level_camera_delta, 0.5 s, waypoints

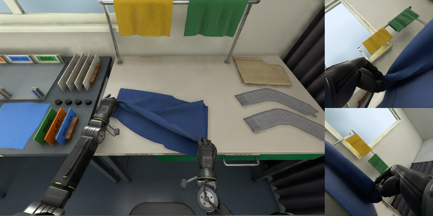R 151 560 253, 8 53 85, 5 -85 53, 0, tips 14 43 101, 20 48 106, 3 44 105, -10 39 102, -23 41 92. L -222 568 463, 15 62 77, -12 79 -61, 0, tips 14 -28 105, 19 -42 106, 2 -40 107, -10 -38 102, -24 -74 92. Base. Head 0 53. Camera 1392, 0 80 60, 100 0 0

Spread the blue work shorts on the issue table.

R499518493489500501500t503520488i496480491m501492496l500500500 L498510493489499503499t504467483i496521490m503511493r500499500l500499499
